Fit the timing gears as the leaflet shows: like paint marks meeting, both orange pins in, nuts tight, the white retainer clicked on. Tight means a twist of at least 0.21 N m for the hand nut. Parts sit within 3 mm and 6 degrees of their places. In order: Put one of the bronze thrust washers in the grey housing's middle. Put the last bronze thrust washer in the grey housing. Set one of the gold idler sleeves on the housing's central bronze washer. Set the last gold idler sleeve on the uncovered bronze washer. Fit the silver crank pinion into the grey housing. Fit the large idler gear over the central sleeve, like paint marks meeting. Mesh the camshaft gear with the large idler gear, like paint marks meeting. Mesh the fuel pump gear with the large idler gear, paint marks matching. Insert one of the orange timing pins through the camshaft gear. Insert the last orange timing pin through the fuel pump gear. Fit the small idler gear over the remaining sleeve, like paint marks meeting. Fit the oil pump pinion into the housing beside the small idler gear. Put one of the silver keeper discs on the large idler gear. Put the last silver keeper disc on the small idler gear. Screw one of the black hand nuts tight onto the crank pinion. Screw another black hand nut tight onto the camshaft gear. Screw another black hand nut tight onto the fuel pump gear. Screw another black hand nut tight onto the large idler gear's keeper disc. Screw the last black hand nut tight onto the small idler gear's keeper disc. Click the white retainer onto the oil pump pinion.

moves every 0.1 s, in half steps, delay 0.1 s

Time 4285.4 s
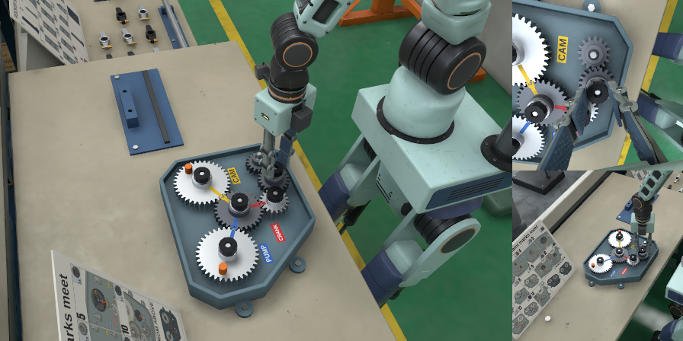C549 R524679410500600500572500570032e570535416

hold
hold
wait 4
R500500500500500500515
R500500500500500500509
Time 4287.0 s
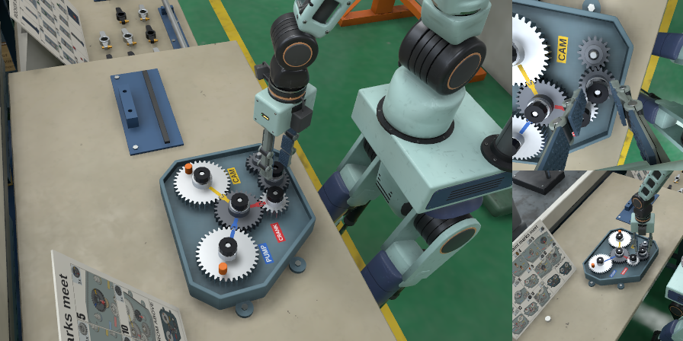C549 R524679410500600500572500570040e570535416

hold
hold
hold
hold
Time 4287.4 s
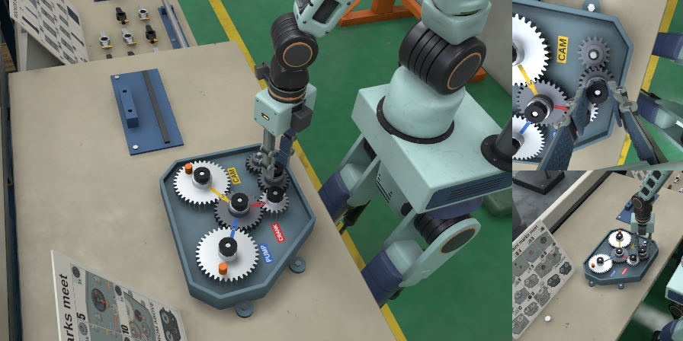C549 R524679410500600500572500570032e570535416

hold
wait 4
R500500500500500500515
R500500500500500500509
hold
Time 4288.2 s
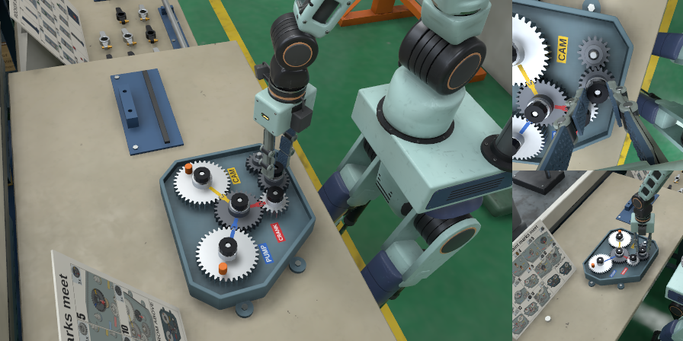C549 R524679410500600500572500570035e570535416

hold
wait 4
R500500500500500500478
hold
hold
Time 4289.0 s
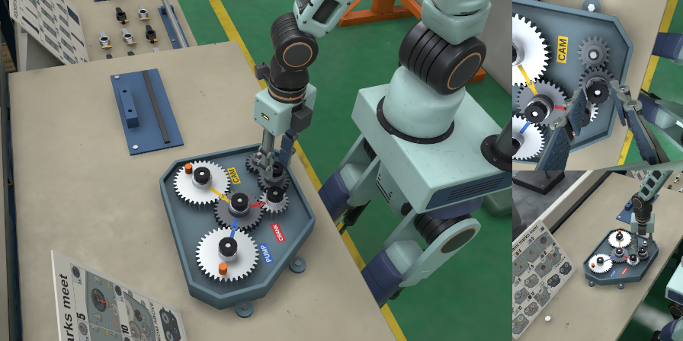C549 R524679410500600500572500570036e570535416

hold
hold
hold
hold
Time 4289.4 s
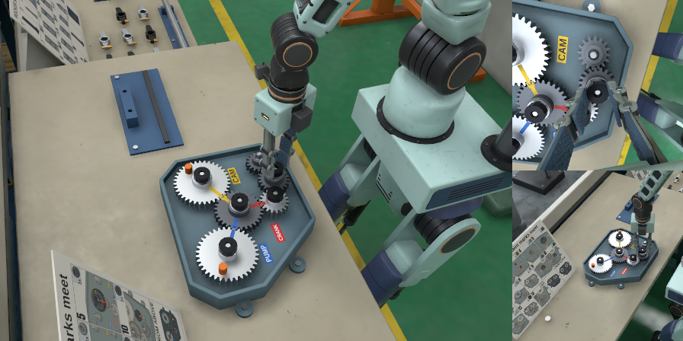C549 R524679410500600500572500570031e570535416

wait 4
R500500500500500500514
R500500500500500500509
hold
hold
